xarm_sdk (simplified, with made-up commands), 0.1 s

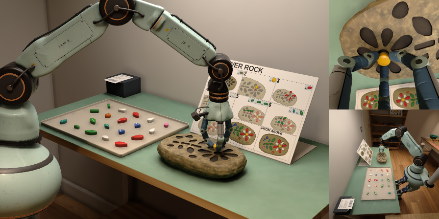R 390 -435 90, 0 0 -100, 69 73 0, 21, tips 0 -19 147, 16 9 147, -16 9 147. Base. Camera -817 -1281 753, 70 62 -35, 66 -75 0
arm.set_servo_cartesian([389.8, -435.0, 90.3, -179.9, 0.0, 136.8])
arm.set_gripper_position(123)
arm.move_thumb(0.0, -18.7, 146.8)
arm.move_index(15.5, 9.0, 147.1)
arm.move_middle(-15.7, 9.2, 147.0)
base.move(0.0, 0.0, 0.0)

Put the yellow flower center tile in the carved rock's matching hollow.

arm.set_servo_cartesian([392.6, -436.6, 82.3, -179.9, 0.0, 136.7])
arm.set_gripper_position(33)
arm.move_thumb(0.0, -14.9, 145.4)
arm.move_index(11.4, 6.9, 145.5)
arm.move_middle(-10.2, 6.6, 144.9)
base.move(0.0, -0.2, 0.0)
